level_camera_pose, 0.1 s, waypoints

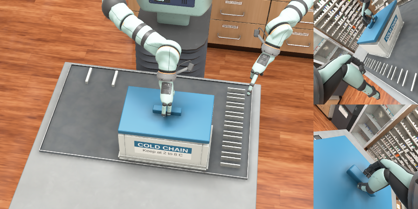R 39 1387 1149, 1 100 5, -14 5 -99, 18, tips 13 23 104, 18 54 105, 3 55 105. L 355 1378 1278, 0 100 1, 55 0 84, 64, tips 10 5 104, 16 -29 61, 3 -114 98. Base. Camera 1579, 0 76 65, 100 0 0
R510847537501600505486505401018t500500500i500500500m500500500 L589844570500600501555500584064t500500500i500500500m500500500 B500500500

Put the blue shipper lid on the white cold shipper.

R510848536500600501486501401004t502521493i499487496m500492497 L589844570500600500555500584063t500499501i500501501m500500499
